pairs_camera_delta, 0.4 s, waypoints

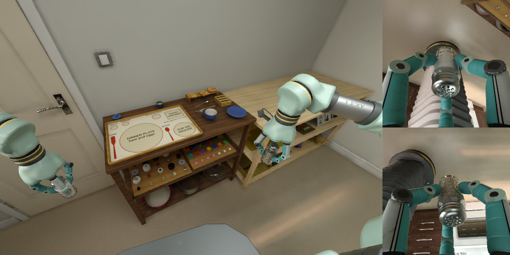R 279 91 538, 0 76 65, 99 10 -13, 32, tips 0 -17 145, 22 16 146, -22 17 146. L -420 194 488, 0 77 64, 8 -64 76, 33, tips 0 23 146, 21 -12 146, -22 -13 146. Base. Head -15 40. Camera 651, 0 -76 -65

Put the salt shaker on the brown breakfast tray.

R: position x=-1 y=+0 z=-1 rotation rx=+0.3 ry=+0.2 rz=-0.2 grip=-15 thumb thumb_x=+0 thumb_y=+7 thumb_z=-3 index index_x=-22 index_y=-7 index_z=-10 middle middle_x=+21 middle_y=-8 middle_z=-10 | L: position x=+41 y=-33 z=+111 rotation rx=-0.2 ry=+0.1 rz=+0.0 grip=-14 thumb thumb_x=+0 thumb_y=-13 thumb_z=-6 index index_x=-19 index_y=+10 index_z=-10 middle middle_x=+18 middle_y=+10 middle_z=-10 | base forward=+0 left=+0 turn_left=+0.0 | head pan=+0.0 tilt=-0.1
